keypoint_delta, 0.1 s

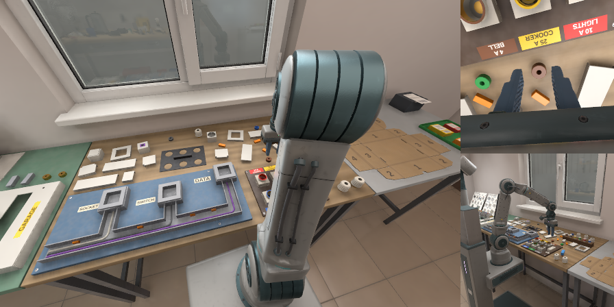R 173 475 491, 0 100 0, -100 0 -10, 33. Base. Camera 549, 0 70 71, 100 0 0

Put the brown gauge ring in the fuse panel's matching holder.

R498517521500500496500500501
